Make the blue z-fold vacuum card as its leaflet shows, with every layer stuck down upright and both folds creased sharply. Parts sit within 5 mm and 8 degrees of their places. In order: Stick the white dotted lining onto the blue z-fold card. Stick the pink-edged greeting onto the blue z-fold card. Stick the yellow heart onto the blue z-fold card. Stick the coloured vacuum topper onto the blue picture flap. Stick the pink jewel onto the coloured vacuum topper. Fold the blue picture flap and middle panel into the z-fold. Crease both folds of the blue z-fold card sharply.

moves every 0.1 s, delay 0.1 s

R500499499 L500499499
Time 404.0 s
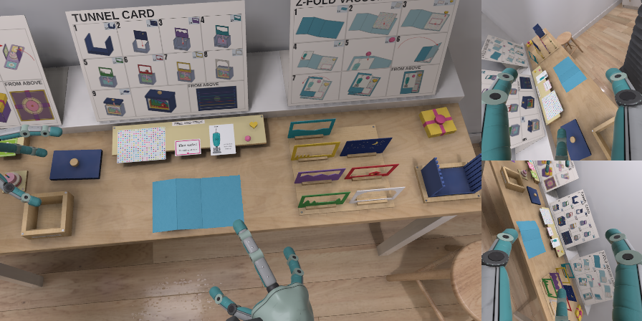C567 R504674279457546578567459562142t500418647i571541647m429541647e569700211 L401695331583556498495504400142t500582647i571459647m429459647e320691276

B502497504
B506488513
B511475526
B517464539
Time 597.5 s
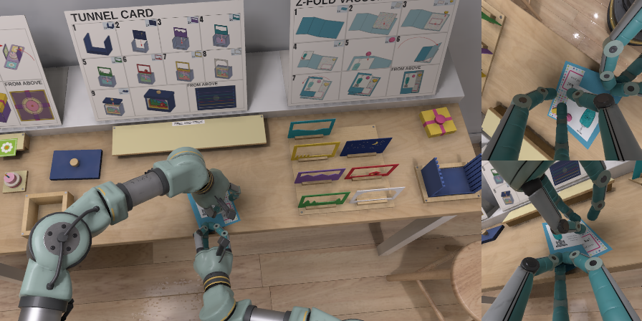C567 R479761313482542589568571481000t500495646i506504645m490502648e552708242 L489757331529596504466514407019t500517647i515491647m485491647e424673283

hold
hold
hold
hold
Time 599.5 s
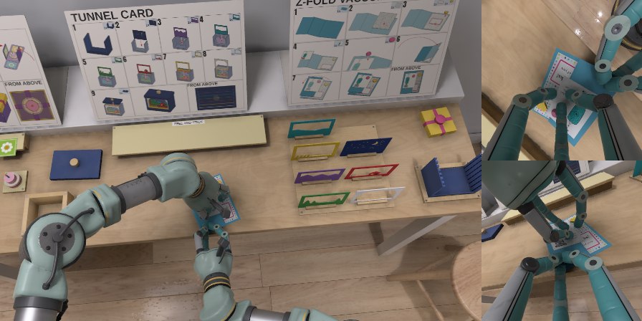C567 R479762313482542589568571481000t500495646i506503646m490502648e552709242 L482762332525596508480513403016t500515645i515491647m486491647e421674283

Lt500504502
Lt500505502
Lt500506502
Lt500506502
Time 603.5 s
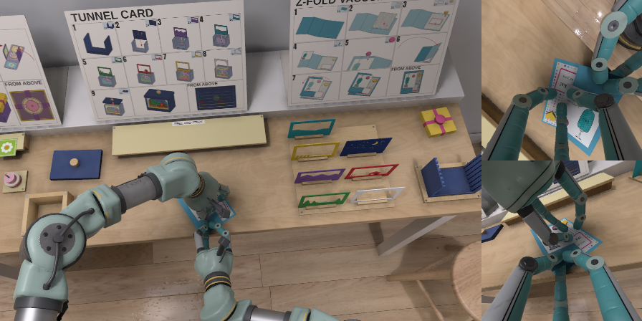C567 R480762314482542589568571480005t500492646i509505646m488504648e552709242 L482763332525597507480512403019t500518647i515491647m485491647e421675283

Rm499503499
Rt500496501i502502501m500502500
R500499499
hold
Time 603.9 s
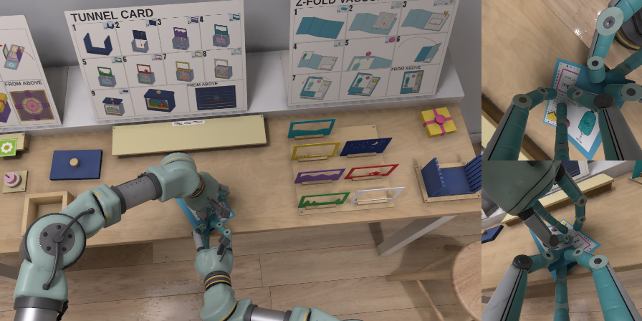C567 R480761314482542589568571480013t500486647i512507647m487507647e552708242 L482763332525597507480512403019t500518647i515491647m485491647e421675283

hold
R501499495 Lt500504501
R502498491
R503498487
R503498486
R503498485
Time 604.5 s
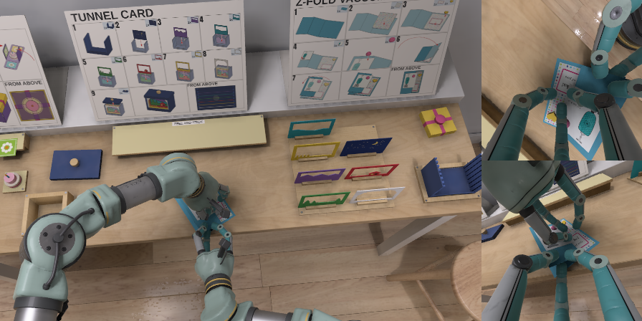C567 R480761311481542589568571480013t500486647i512507647m487507647e554709241 L482763332525597507480512403019t500518646i515491647m485491647e421675283

R503498484
R504497482 Lt500498500
R503496482 Lt500497499
R503496486 Lt500497499
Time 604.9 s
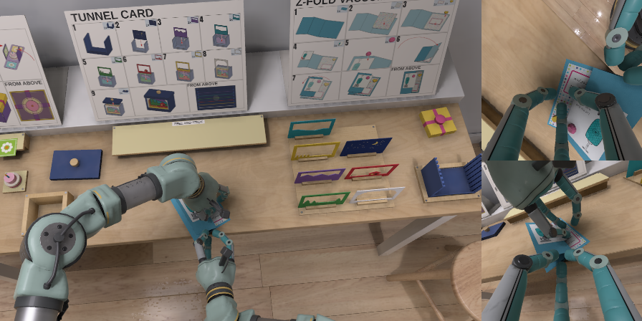C567 R481761306482542589568571480013t500486647i512507647m487507647e557711239 L482763332525597507480512403021t500520648i515491647m485491647e421675283

Lt500498499
hold
hold
Rt500504500i496498500m504498500 L502491501
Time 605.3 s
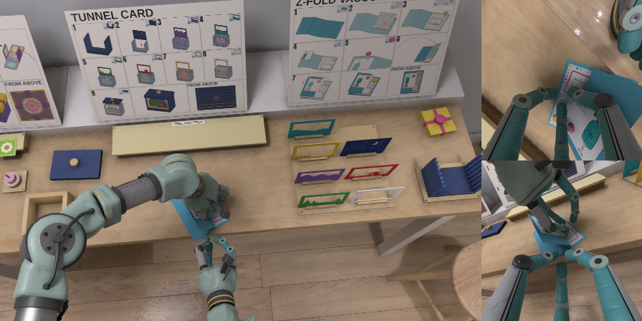C567 R482760304482542589568571480013t500486647i512507647m487507647e557711239 L482763332525597507480513403019t500518647i515491647m485491647e421675283

Rt500504498i495497497m506497497 L502483504501499500500
Rt500514493i482490489m518490489 L498478509501495500500
R501498499500499500500t500503499i496498498m505497498 L491479512500491500500
R502494501499495498500t500511494i486492491m514492491 L484484515500487500500
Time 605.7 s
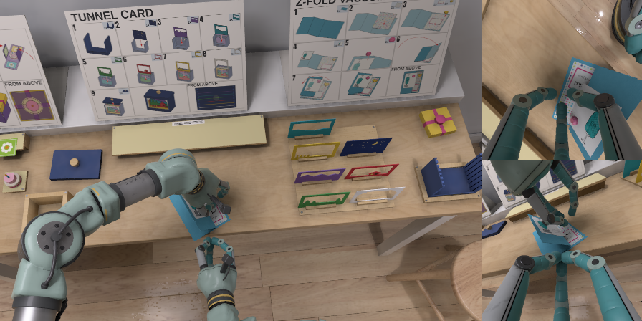C567 R482760304482542589568571480000t500492644i506503643m494503644e557711239 L482759334525597509483513402019t500518647i515491647m485491647e421673283

R504490503498490496500t500506498i492496496m508495496 L479489516500485500500
R506485505497485494500t500498501i503502501m498501501 L479492515500485500500
R507482505496482493500t500499501i500501501m500500501 L482493513500487500500e500496500
R507480506496481492500t500498501i502501502m498501501 L488495507e503498501
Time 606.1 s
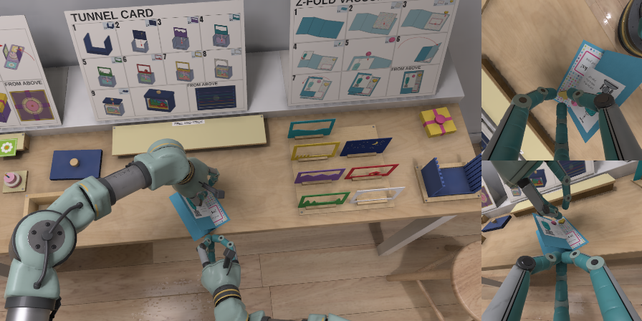C567 R483757305471546584574566489001t500491646i508504645m493504645e562701242 L475755340523597512501513401019t500518647i515491647m485491647e419670283

R505480508496481492500t500505498i494497497m507497497 L495496503501496501500e505499500
R500484513497485494500t500514492i483490488m517491488
R494489518498489496500t500503499i496498498m504498498
R488494521t500501500i499500500m501499500 L500498498500500500500
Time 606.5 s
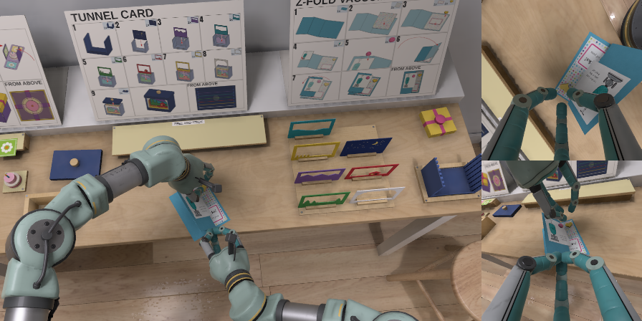C567 R484752308461551576580560500000t500493645i506503644m494503644e565688244 L473755342522597514505513401019t500518647i515491647m485491647e419669283

R485498521499497499500t500500501i499500500
R485502514t500501499m502499499
R486506506t500499501i501501501m499501501
R489509498
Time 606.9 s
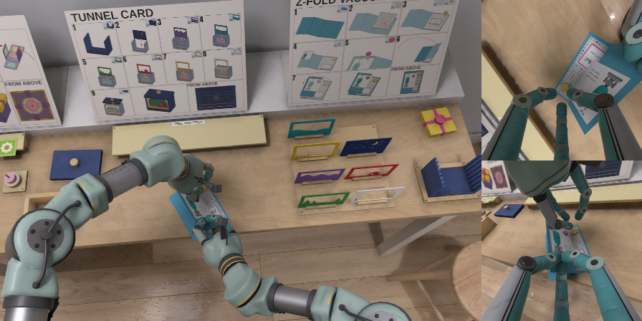C567 R478753315459553574581559503001t500491646i507504645m493504646e558684248 L473755342522597514505513401019t500518647i515491647m485491647e419669283

R490510494
R492511494
R493512494
R494513495
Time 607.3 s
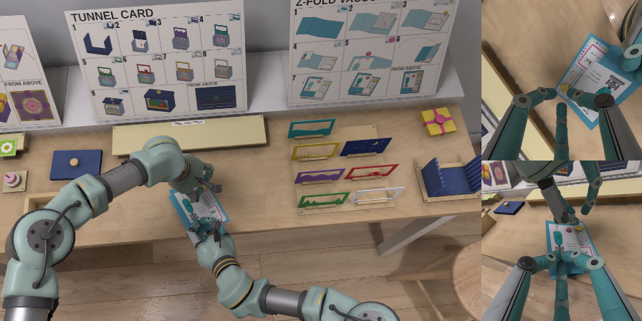C567 R475756314459553574581559503002t500490647i508505646m492505647e556687248 L473754341522597514505513401019t500518647i515491647m485491647e419669283

R495513495
R496513496 L500499498
R497512497
R498509497
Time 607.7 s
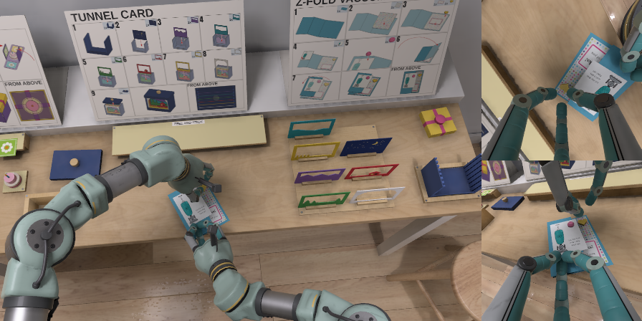C567 R473762313459553574581559503002t500490647i508505646m492505647e554693248 L473755341522597514505513401019t500518647i515491647m485491647e419669283

hold
hold
hold
Rm498501501 L500501490501500499500
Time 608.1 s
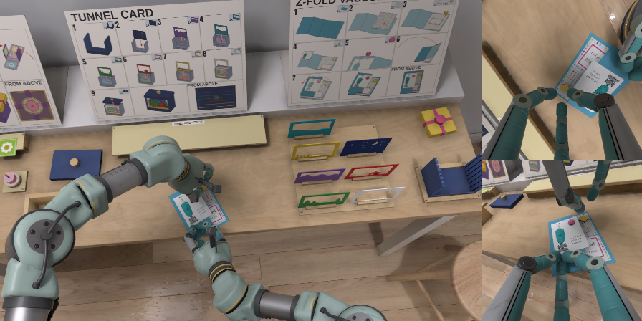C567 R473763312459553574581559503002t500490647i508505646m493504646e553694247 L473755341522597514505513401019t500518647i515491647m485491647e419669283

L499504480e487501500
Rm497502501 L499507472501501498500e480502499
L499509471501502498500e480504498
L500512475501502498500e487506499
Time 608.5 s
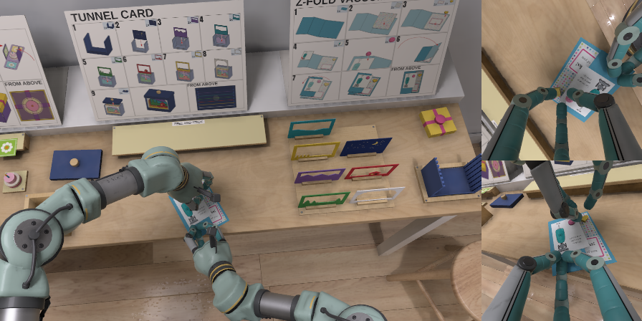C567 R473763312459553574581559503002t500490647i508505646m493504646e553694247 L473757334524596515504514401019t500518647i515491647m485491647e412668283

Rm496502501 L500515481e496508500
Rm496502502 L500516488
L500514494
R501499499m496503502 L501511497
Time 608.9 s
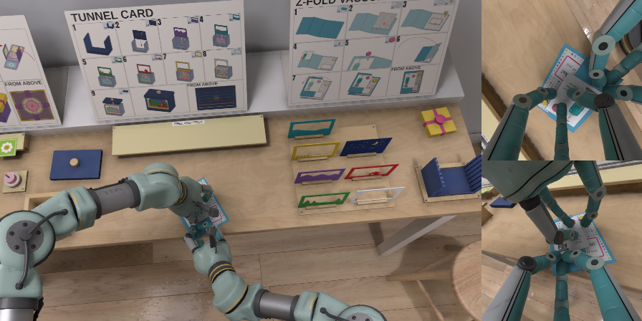C567 R473763312459553574581559503002t500490647i508505646m493504646e553694247 L473763330525596515503514401019t500518647i515491647m485491647e411670283

Rm496503502 L501509498
Rm496503502 L500508498
L500511498
L500513499
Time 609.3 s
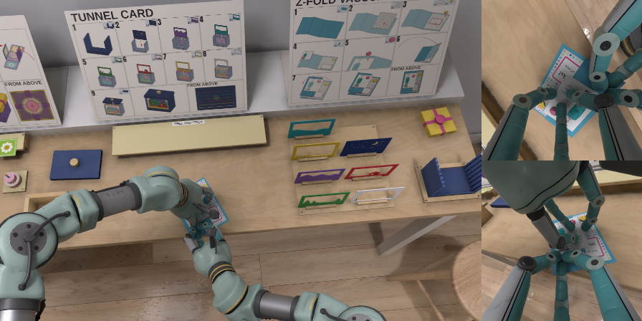C567 R473763312459553574581559503003t500490647i508505646m491505647e553694247 L473764330525596515503515401017t500516645i515491647m486491646e411671283

L500515499t500503502
Lm497501502
Lt500505503m496500502
L499514498t500507504m495500503
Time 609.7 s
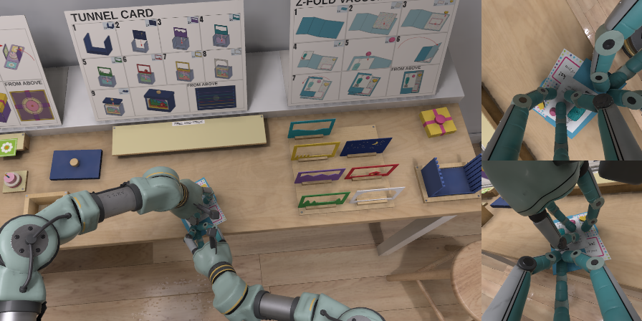C567 R473763312459553574581559503004t500490647i508505646m491505647e553694247 L473764330525596515503515401013t500513644i515491647m488492645e412672283

Lt500508505m494499504
Rm499502501 Lt500510505m493499504
Lt500511506m492499504
Rm499501501 Lt500512506m490499504
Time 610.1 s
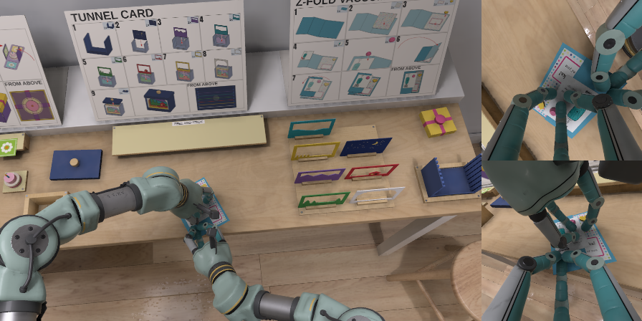C567 R473763312459553574581559503004t500490647i508505646m491505647e553694247 L473764330525596515503515401012t500512644i515491647m489492645e412672283

Lt500513506
Lt500515507m489498505
Rm499501500 Lt500516507m488498505
Lt500517507m487497505
Rm500501500 Lm487496505
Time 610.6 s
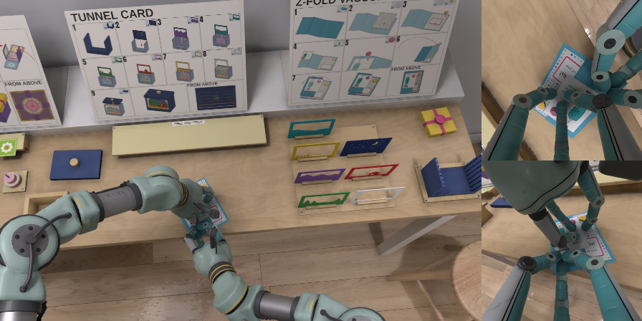C567 R473763312459553574581559503003t500490647i508505646m491505647e553694247 L473764330525595515503515401013t500513645i515491647m488493645e412672283

Lt500518506m487495505
Lt500519506m486495505
Rm499500500 Lt500520506m486494505
Lm486493506
Lt500520507m485493506
Lt500520507m485492506
hold
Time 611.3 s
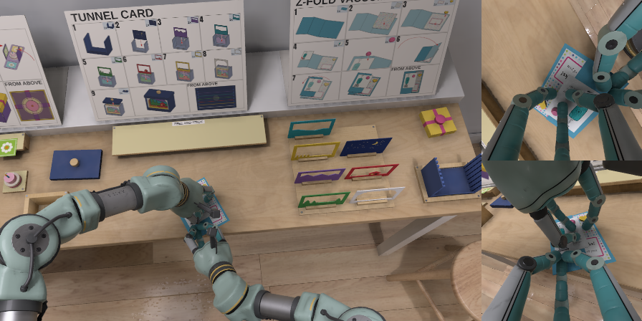C567 R473763312459553574581559503003t500490647i508505646m491505646e553694247 L474764330526595516504515401016t500516646i515491647m486494646e412672283

Lm485492505
Rm500500501 Lm485491505
Lt500519506
Lm485492505
